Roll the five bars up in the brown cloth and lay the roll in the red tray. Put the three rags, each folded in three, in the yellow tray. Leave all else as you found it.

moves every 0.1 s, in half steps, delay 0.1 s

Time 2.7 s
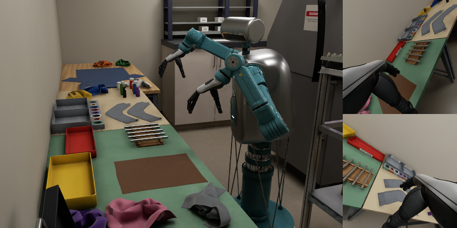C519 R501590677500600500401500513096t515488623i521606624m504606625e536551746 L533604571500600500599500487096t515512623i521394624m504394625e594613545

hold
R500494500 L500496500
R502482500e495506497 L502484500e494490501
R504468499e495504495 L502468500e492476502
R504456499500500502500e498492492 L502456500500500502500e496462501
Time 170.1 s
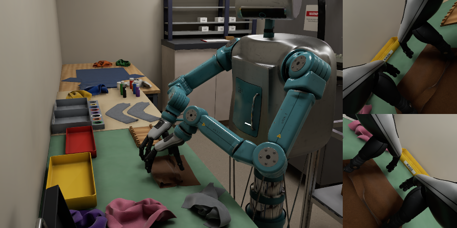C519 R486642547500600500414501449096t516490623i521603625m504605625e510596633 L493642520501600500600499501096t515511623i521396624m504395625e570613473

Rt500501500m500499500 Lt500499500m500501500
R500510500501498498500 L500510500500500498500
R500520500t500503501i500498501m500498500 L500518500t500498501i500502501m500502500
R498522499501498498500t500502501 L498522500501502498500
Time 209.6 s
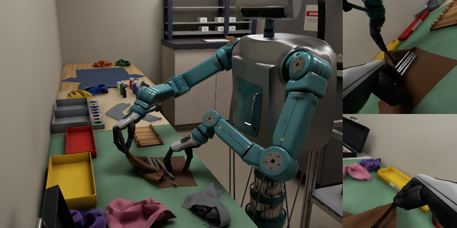C519 R457629530504593464412486454000t514543625i521550625m505547626e507593626 L504648531488599499599512507037t515479625i521427625m504427625e577617475

L498508499501502498500t502511500i500496500m500493501
L498506499501504498500
L496506499500504498500t502511500i500496500m500493500
L496506501500504498500t501509500i500497500
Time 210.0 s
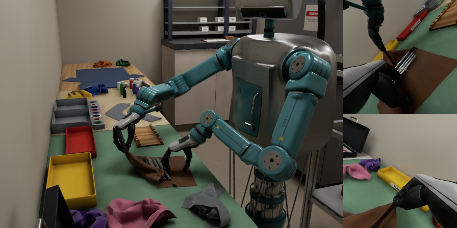C519 R457629530504593464412486454000t514543625i521550625m505547626e507593626 L503648531491600500599509505048t516485624i521423625m504421626e576616474

L500506500500502498500t500508500
Lt500505500
L502506500
Lt499502500
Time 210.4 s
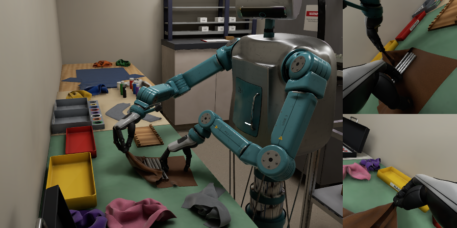C519 R457629530504593464412486454000t514543625i521550625m505547626e507593626 L503648531491600500600509503056t516490624i521421625m504418625e575616474

Lm500499501
Lt499501500m500500501
Lt499500500
Lt499499501m501501501
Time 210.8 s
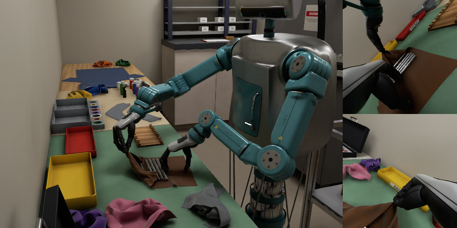C519 R457629530504593464412486454000t514543625i521550625m505547626e507593626 L503648531491600500600509503056t516490624i521421625m504418625e575616474

hold
Lt499498501m500502500
Lt499498500
Lt499497500
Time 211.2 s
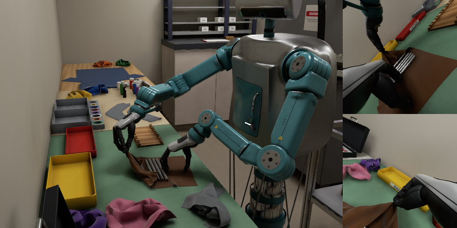C519 R457629530504593464412486454000t514543625i521550625m505547626e507592626 L503648531492600500600508503054t515489625i521421625m505419626e575616474

hold
Lt499497500
Lt499496500
Lt499496499
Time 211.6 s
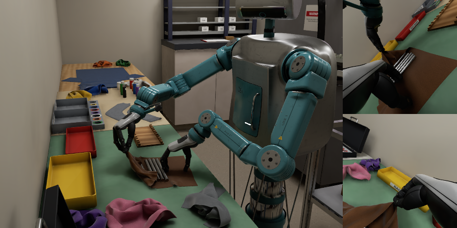C519 R457629530504593464412486454000t514543625i521550625m505547626e507593626 L503648531492600500600508503053t515488625i521421625m504420626e575616474

hold
hold
Lt500498500
Lt501500500i500498500m500499499
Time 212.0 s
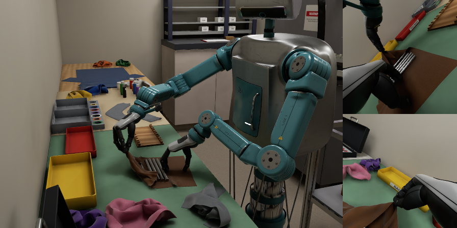C519 R457629530504593464412486454000t514543625i521550625m505547626e507593626 L503648531492600500600508503050t514485624i521421625m504420626e575616474

R498502500 L498506499t500501500
R496504499 L496506499500500498500
R496506499 L496506499t501503500i500497500m500497500
R496506499 L496506499t501502501i500499500m500498501
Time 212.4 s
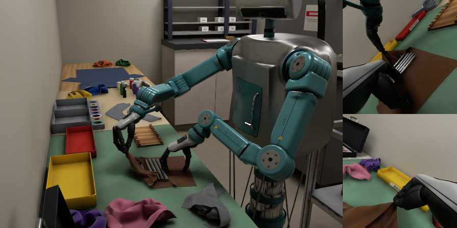C519 R456629530504593464412486455000t514543625i521550625m505547626e507593625 L502648531492600500600508503053t514487624i521419625m504419625e575616475

R498508499 L496504499t501505501i500496500m500494501
R498508499 L494506499500500498500t501503501i500499500m500496501
R496506499 L494506499t501507500i500495500m500491500
R496506499 L496506499t501504500i500499500m500494500
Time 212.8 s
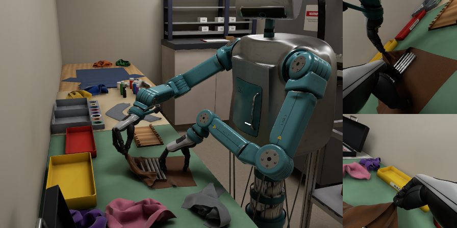C519 R456630530504593464412486454000t514543625i521550625m505547626e507593625 L501648531493600500600507503058t515490625i521416625m504417625e574616475

R496506499 L496506499t501508500i500495500m500490500
R496506499 L496506499500500498500t501506500i500499500m500493500
R496506499 L496506499t501510500i500495500m500489500
R498506499 L496506499t501508499i500497500
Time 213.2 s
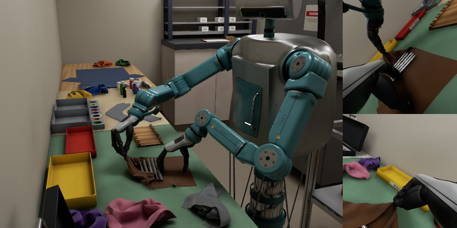C519 R455632530504593464412486455000t514543625i521550625m505547626e507593624 L500648531494600500600506503068t515495625i521412626m504411625e573615475

R498506499 L496506499502502500500t501510499i500495500m500490500
R496506499 L496506499501502498500t501509498i500496500m500491499
R496506499 L496506499t501509499i500496500m500492499
R496506499 L496504499t500508499i500496500m500493499
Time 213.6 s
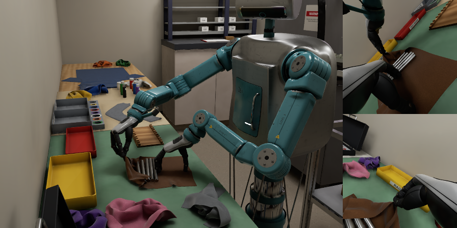C519 R454633530504593464412486454000t514543625i521550625m505547626e507593624 L499648531495600500600505503083t516503624i521407626m504403625e572615476

R498506499 L496504499500500498500t500507499
R498506499 L496502499t500506499i500496500m500495500
R496506499 L496502499
R496506499 L494502499500500498500t500502500
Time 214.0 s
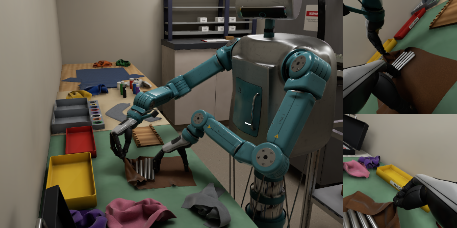C519 R454634529504593464412486454000t514543625i521550625m505547626e507594623 L499649531496600500600504503094t516510623i522403626m504398624e571615476

Lt500499500m501498500
R498502500 Lt499497501
Lt499496501m501499501
Lt499496501m500500501
